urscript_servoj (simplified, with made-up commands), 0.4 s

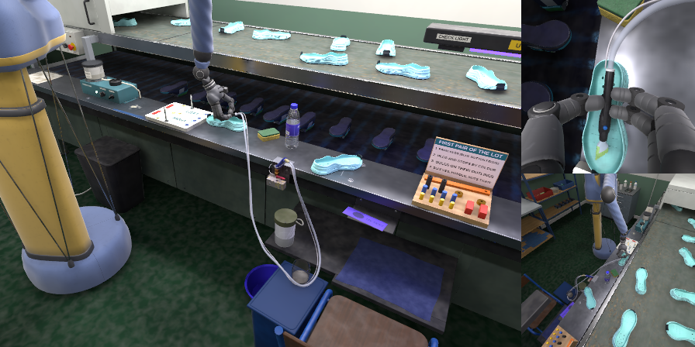R joints 39 95 -102 106 -26 -40 -59, 266 -867 815, 5 -48 -88, -88 39 -27, 6, tips 0 -16 158, 15 13 159, -15 12 159. Torso joints 914. Base. Camera -1387 -1117 1562, 83 4 -55, 6 -100 1
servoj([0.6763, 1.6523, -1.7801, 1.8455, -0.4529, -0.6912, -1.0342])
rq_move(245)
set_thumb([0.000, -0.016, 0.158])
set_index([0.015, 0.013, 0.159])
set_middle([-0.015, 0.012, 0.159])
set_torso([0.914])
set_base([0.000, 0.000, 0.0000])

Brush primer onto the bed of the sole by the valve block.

servoj([0.6648, 1.6328, -1.7825, 1.8126, -0.4473, -0.6850, -1.0476])
rq_move(255)
set_thumb([0.000, 0.000, 0.147])
set_index([0.015, -0.002, 0.151])
set_middle([-0.015, -0.002, 0.151])
set_base([0.000, 0.000, 0.0001])
